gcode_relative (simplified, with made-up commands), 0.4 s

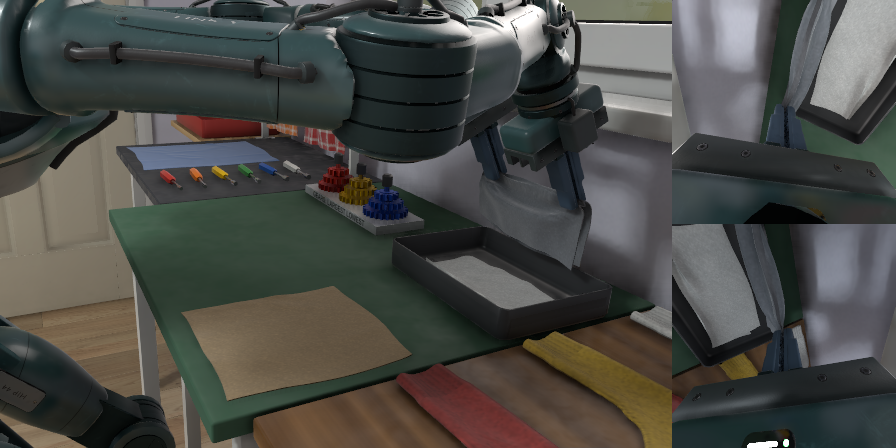R 655 -207 142, 46 1 -89, 89 7 46, 3. L 648 -68 144, 46 2 -89, -88 -6 -46, 3. Base. Camera 130 -728 327, 37 87 -32, 92 -38 3

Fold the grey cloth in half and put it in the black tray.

T1 G91 G1 X1.1 Y-0.2 Z-0.1 A0.1 B-0.1 C0.0 S0.0
T2 G91 G1 X1.5 Y-0.2 Z-0.2 A0.3 B-0.1 C0.0 S2.0
